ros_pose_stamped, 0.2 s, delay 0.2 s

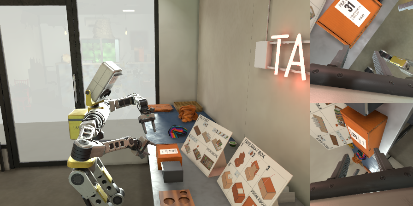R 391 -180 150, 63 61 -47, -55 -8 -83, 60. L 393 42 185, 22 -45 -86, -90 -45 0, 60. Base. Camera 366 -1575 757, 4 97 -22, 100 -4 -2
right_pose: {position: {x: 0.3913, y: -0.1798, z: 0.1500}, orientation: {x: -0.724, y: 0.461, z: -0.118, w: 0.499}}
right_gripper: {position: 0.0598}
left_pose: {position: {x: 0.3931, y: 0.0424, z: 0.1846}, orientation: {x: 0.821, y: -0.508, z: 0.221, w: 0.138}}
left_gripper: {position: 0.0597}
base: {forward: 0.0000, left: 0.0000, turn_left: 0.000}

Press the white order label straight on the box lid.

right_pose: {position: {x: 0.3917, y: -0.1903, z: 0.1560}, orientation: {x: -0.719, y: 0.474, z: -0.119, w: 0.494}}
left_pose: {position: {x: 0.3937, y: 0.0421, z: 0.1840}, orientation: {x: 0.821, y: -0.509, z: 0.219, w: 0.138}}
base: {forward: -0.0001, left: -0.0001, turn_left: 0.000}
